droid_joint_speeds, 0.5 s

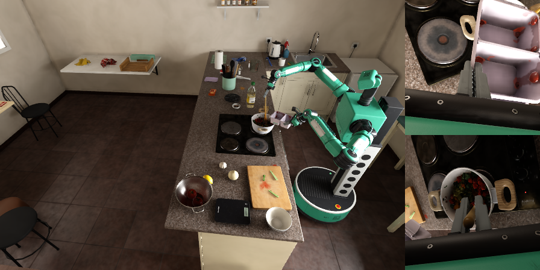R joints 123 30 -123 75 -44 53 32, 757 -147 278, 32 46 -83, 3 -88 -47, 9. L joints 107 61 -89 123 80 -63 -134, 582 201 264, 60 -34 -72, -41 -91 8, 2. Torso joints 630. Base. Camera 835 1632 1305, 21 -73 -65, -97 -25 -3

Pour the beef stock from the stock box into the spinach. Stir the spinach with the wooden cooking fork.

[-0.13, 0.16, 0.13, 0.18, 0.08, -0.18, -0.06, 1.00, 0.00, 0.01, 0.00, 0.01, 0.00, 0.00, 0.00, 1.00, 0.001, 0.000, 0.000, -0.002]
